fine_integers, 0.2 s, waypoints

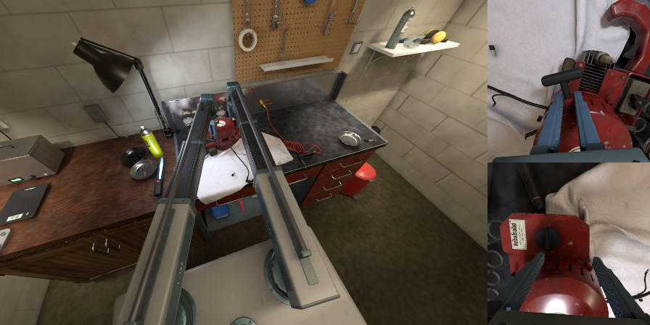R 923 -263 155, 2 0 -100, -97 -26 -2, 80. L 835 -104 155, -1 1 -100, 78 63 0, 18. Camera 35 -27 851, 60 -20 -77, -32 -95 0
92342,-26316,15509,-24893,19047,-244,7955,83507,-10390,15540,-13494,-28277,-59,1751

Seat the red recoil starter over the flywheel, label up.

92377,-26247,15430,-24840,18942,-144,7955,84733,-7943,15599,-15816,-27003,-237,24
